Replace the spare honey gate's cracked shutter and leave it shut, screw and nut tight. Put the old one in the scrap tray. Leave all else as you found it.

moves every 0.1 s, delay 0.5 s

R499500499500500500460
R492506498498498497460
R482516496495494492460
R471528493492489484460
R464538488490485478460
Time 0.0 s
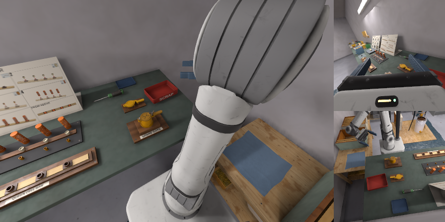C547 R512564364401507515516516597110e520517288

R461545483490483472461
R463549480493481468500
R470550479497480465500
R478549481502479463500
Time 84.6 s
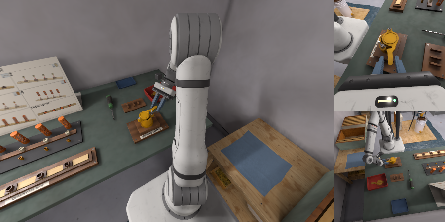C547 R483623367455571445423500563030e512526324

R503501496500505500500
R502500496500506500500
R502499496500506500500
R502500495500506500500
R502501495500506500500
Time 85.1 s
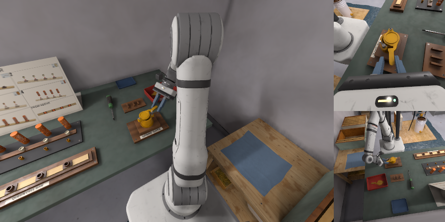C547 R484623367455571446423500564030e512526323

R502500495500506500500
R502500495500505500500
R502500496500505500500
R502501496500506500500
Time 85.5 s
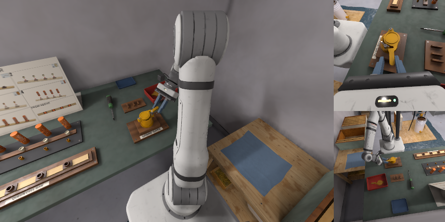C547 R485623365450571450429500570030e514525321

R502500495500506500500
R502500495500506500500
R502500495500505499500
R501500495500505499500
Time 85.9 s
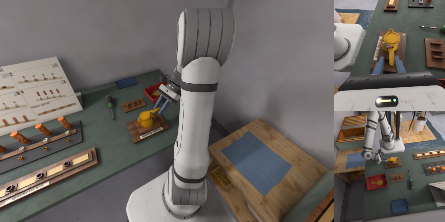C547 R486623363446571454436500576030e515523317

R501500495500506500500
R501500495500506500500
R502501495500506500500
R501501496500504500500
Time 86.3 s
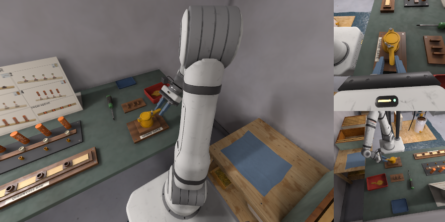C547 R487623362442571459442500581030e516522315

R501500497500503500500
R500500498
hold
hold
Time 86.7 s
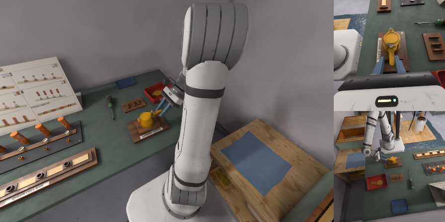C547 R488623360440571463448500586030e516521311

hold
R498499501
R497495502
R498481502
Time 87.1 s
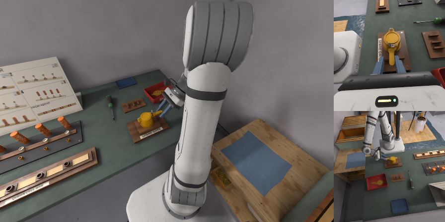C547 R489623359438571466452500588030e517520309

R498467500500500500530
R497461500502499500500
R492465503504497500500
R475480513510491498500
R457496522517484497500
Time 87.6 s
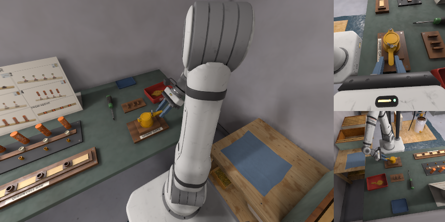C547 R488622359438571466452500588030e517520309

R446506528521479496500
R445508529522477495500
R445508529521476495500
R445509529520476494500
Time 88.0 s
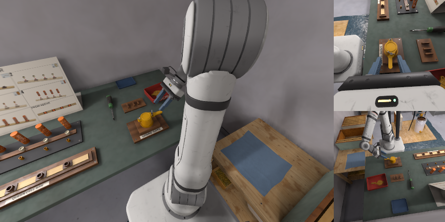C547 R487608360439572467450498587050e515518300

R445509530519475493500
R444508530518474493500
R444508530517473492500
R445508530515473492500
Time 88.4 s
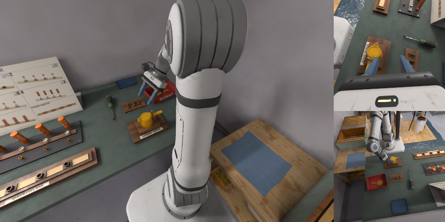C547 R468608371452583472428481567060e509519304

R445507530514473491500
R445508530513472490500
R446509529511473489500
R451511527509475490500
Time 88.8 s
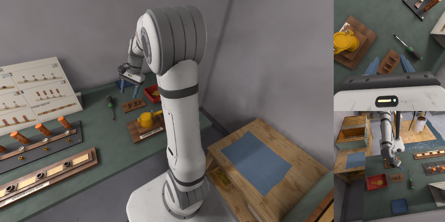C547 R445611383469593482408476531060e498523314

R465522519506482493500
R480531510504490496500
R493530504502496498500
R497523501
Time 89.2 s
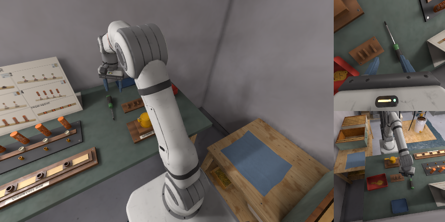C547 R423614395487599492402486489060e482533325

R500513500
hold
R500500499
hold
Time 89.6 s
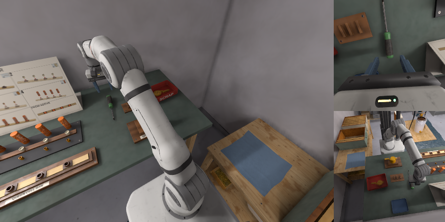C547 R408622404500600499407499462060e467546334

R499502499
R500510499500499500500
R501519498500498500500
R501522498
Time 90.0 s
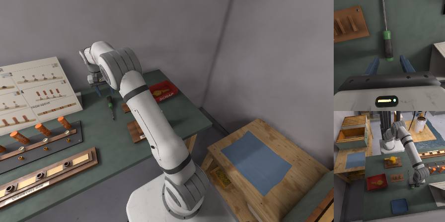C547 R407628404500600500408500461060e466548335

R500520499
R499518499
R499517499
R499511499
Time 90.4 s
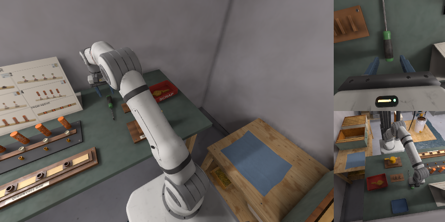C547 R407629404500600500408500461060e466548335

hold
hold
R500500499500500500460
R500500499500500500460
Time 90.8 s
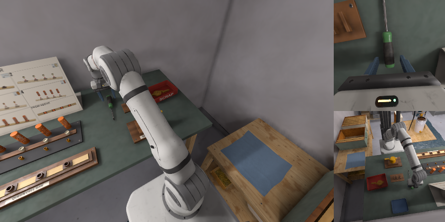C547 R408638404500600500409500459060e465549336

R500500500500500500460
R499500500
R499500500500500500460
R499500499500500500460
R499500499500500500467
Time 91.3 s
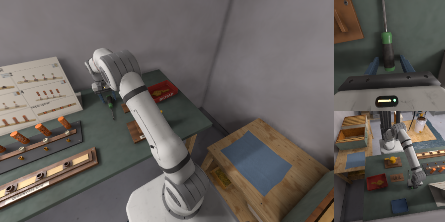C547 R408641404500600500409500459060e465550337

hold
hold
hold
R500484499
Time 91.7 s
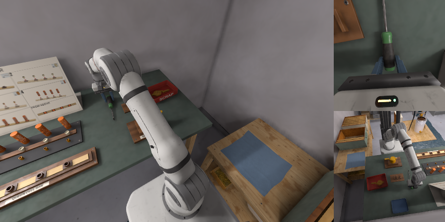C547 R408640404500600500409500459030e465550337

R502468499501499500500
R510462499505499502500
R520467499510498505500
R531471498514498507500
R537473498516497508500
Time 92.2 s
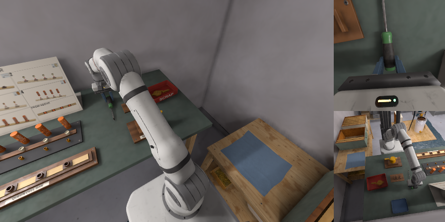C547 R408639403500600500409500459029e465549336

R538475498517497509500
R538475498518497509500
R537476496517497508500
R534481492515498506500
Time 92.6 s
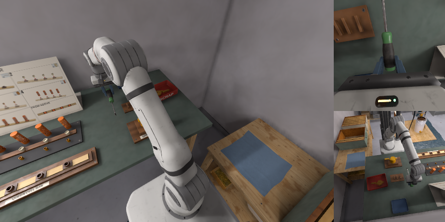C547 R414626403495599510410499457029e471541331

R527495486509499504500
R520508479504500501500
R514510477501500500500
R511503478
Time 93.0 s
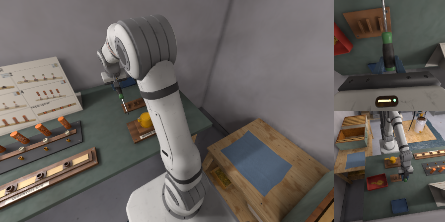C547 R430615403481592534412499453029e488526315

R510489479498500499500
R509479480496500497500
R511476477491500495500
R513477475487500493500
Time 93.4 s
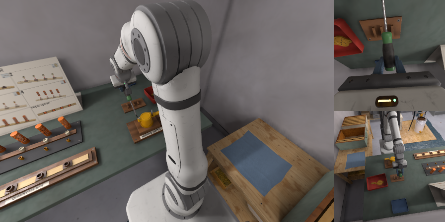C547 R441614397476587544412500452029e499520302

R514479473485500492500
R514482471485500492500
R515484469486500492500
R516487469486500492500
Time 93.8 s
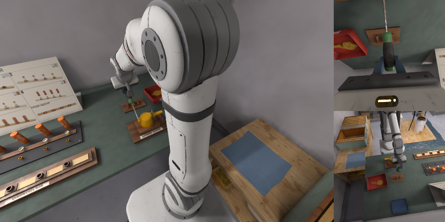C547 R445608388477588542413500452029e504517294

R517490467485500492500
R517493468485500491500
R515496471487500492500
R512498476489500494500
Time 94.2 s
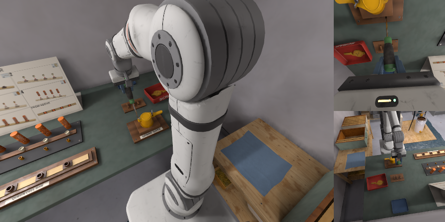C547 R451600378487596524412500452029e507517289

R507499485492500496500
hold
hold
R500501498
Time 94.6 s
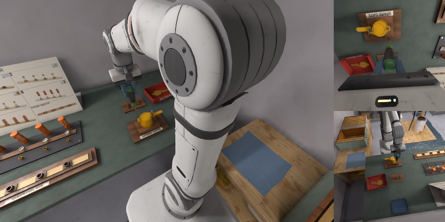C547 R458596365496600507412500452030e510516285

R500499498498499499500
R498492502498496499500
R496483505499490499500
R496480505500474500500
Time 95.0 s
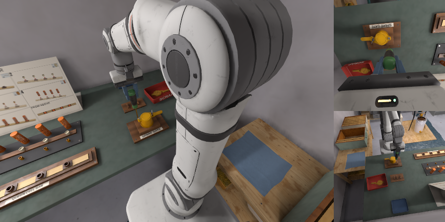C547 R460596360500600500412500452029e510516284

R498481501501459501500
R499482499500451502500
R499482499500449501500
R499482499500448501500
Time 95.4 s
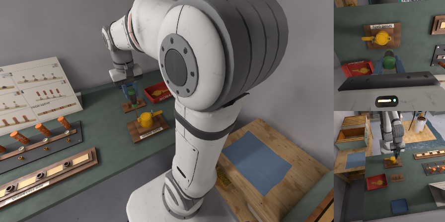C547 R460594361501600498414500448029e510516285

R499482498500448501500
R500482498500449501500
R500483499500449500500
R501486497500448500500
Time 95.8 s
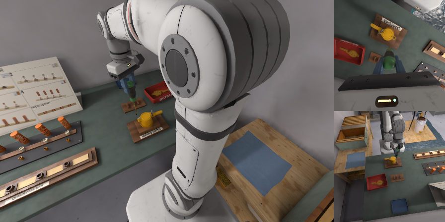C547 R460585362500600499457499410029e510516285

R502489496500448501500
R506494493500449501500
R508498492500449501500
R509500490501448501500
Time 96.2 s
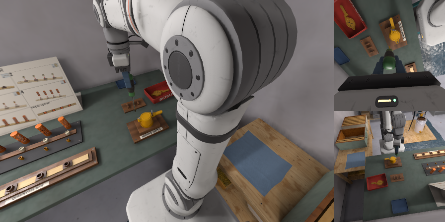C547 R460577361501600499537499407029e511516284

R509501490501448500500
R510502490500451500500
R508502492500456500500
R505502495500472500500
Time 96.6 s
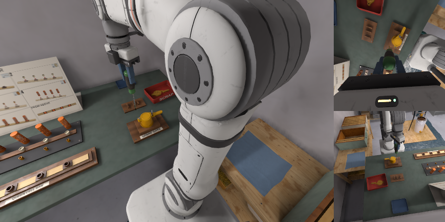C547 R462574359500600499586499448029e512516282

R501502497500489500500
R499502499
R499502500500500500500
hold
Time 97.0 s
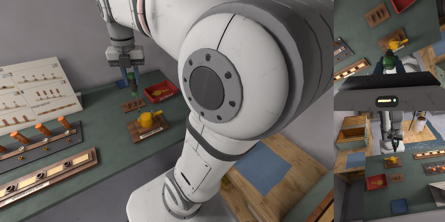C547 R466575356500600500598500517029e515516277

hold
R495500493500497500500
R492500487500495500500
R493503489
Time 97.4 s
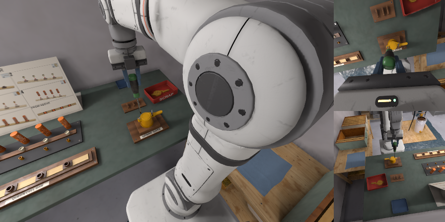C547 R467575355500600500594500534029e516516275

R497506495
R499506499
R499504499
R499503499
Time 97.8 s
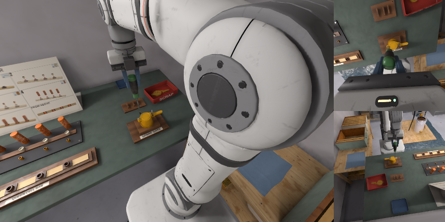C547 R466576353500600500593500537029e516516275

R499504500
R499504500
R499504499500504500500
R500503500501524499500
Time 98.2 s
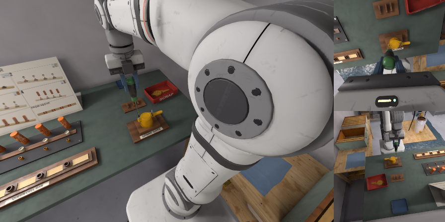C547 R465578351500600500592500538029e517516274

R501502500501547499500
R502502500501560499500
R502502499501562499500
R502502498500563499500
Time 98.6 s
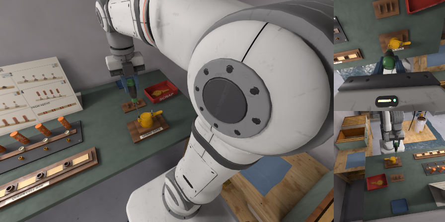C547 R465579351500600499593501536029e517516274

R501502498500563499500
R501502498500563499500
R500502498500559499500
R500501498500538499500
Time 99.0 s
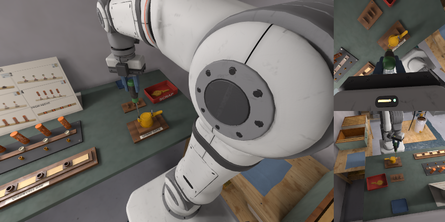C547 R466579351499600500596501474029e517516274

hold
hold
hold
R499498500
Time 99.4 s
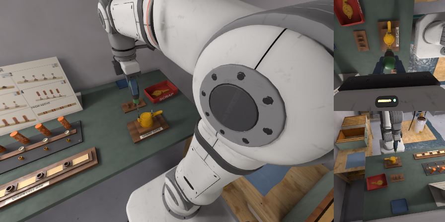C547 R467579351499600500540501408029e518516273

R498496500500496499500
R498496501500476499500
R498498501500453500500
R498499501500441500500
R498500501500438500500
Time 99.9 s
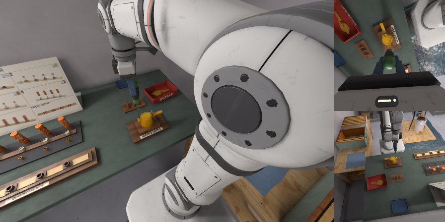C547 R467579350499600501519501402029e518516272

R497500501500438500500
R497500501500438500500
R497501500500438500500
R497502499500442500500
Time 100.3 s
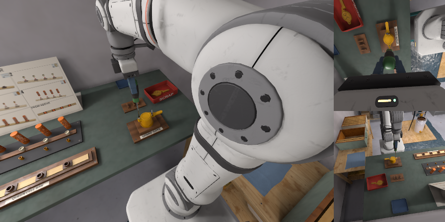C547 R466578351500600500550500413029e518516273

R498504499500462500500
R499505499
R499504500
hold
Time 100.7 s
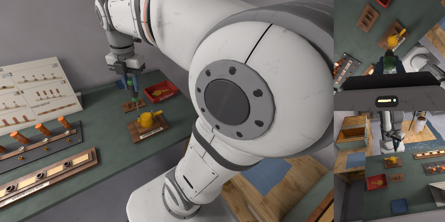C547 R466578351500600500599500483029e517516274

hold
R500502500501525500500
R501502499501549500500
R501502499501562499500
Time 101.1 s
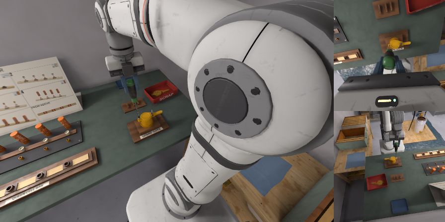C547 R465579351500600500592500538029e517516274

R500502499500563499500
R500502498500564499500
R500502498500564500500
R500502497500564500500
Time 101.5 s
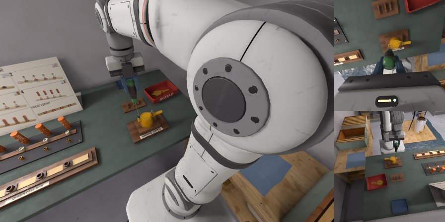C547 R465579351500600500596500527029e517516274

R500502497500563500500
R499502497500563500500
R498502498500564500500
R497502498499564500500
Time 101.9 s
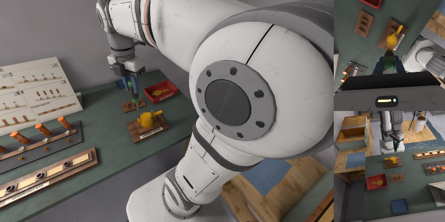C547 R466579351500600500582500443029e518516274

R497502498499564500500
R497502498500563500500
R497502498500563500500
R496502499500564500500
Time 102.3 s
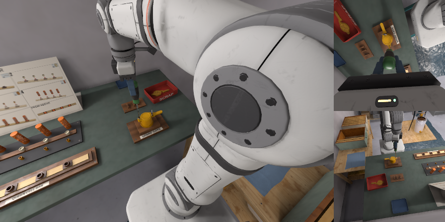C547 R466579350500600501508501400029e518516273

R496502500500564500500
R496502500500564501500
R497502500500564501500
R497502501501564501500
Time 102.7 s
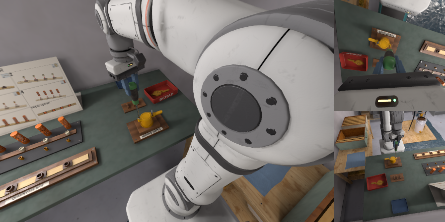C547 R466579350500600500427501432029e518516273

R497502501500563500500
R497502502500563500500
R498502502501559500500
R499499501501539500500
